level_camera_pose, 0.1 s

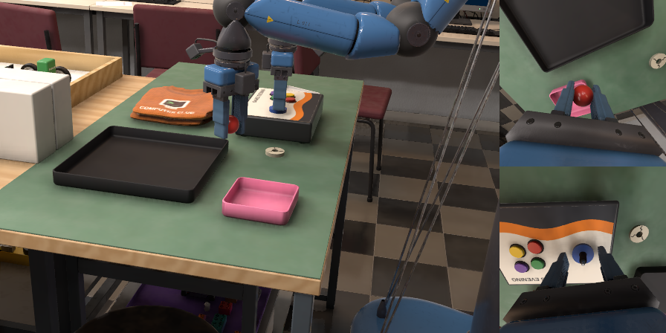R 91 446 1469, 0 100 0, -5 0 -100, 56. L -18 405 1142, 0 100 0, 72 0 69, 32. Base. Camera 528, 2 39 92, 100 -5 0
R523612617500600500495500400056 L495601535500600500572500569032 B500500500

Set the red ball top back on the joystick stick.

R523604618 L496601536500600500572500569000
